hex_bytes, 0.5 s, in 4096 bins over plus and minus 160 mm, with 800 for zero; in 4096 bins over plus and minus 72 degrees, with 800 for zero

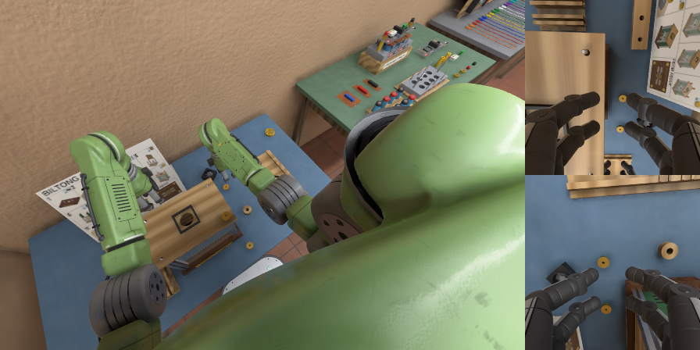R -151 755 419, 0 100 0, 55 0 -84, 28, tips 18 -22 146, 18 22 147, -18 22 146, -18 -22 147. L -355 620 256, 0 100 0, -58 0 82, 28, tips 18 22 146, 18 -22 147, -18 -22 147, -18 22 147. Base. Camera 1673, 0 88 47, 100 0 0

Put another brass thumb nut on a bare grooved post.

7B0735BBA8067FE7E8C6A8008008008008008008008008008008008007FE808804800800800C6E800800800800800800800800800800800800800800800
